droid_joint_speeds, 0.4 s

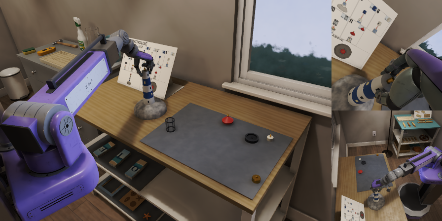R joints -38 96 75 -24 -67 42, 598 355 1027, 0 -1 -100, 100 0 0, 30, tips 16 23 122, 24 68 123, 6 68 122, -8 28 64, -17 31 57. Torso joints 676. Camera 23 -703 1565, 45 71 -54, 81 -58 -9

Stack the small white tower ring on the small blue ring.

[-0.01, -0.01, 0.000, 0.00, 0.00, 0.01, 0.67, -0.004, -0.035, 0.009, 0.002, 0.023, 0.004, 0.000, 0.014, 0.004, -0.002, 0.000, 0.004, 0.000, 0.000, 0.000, 0.000]
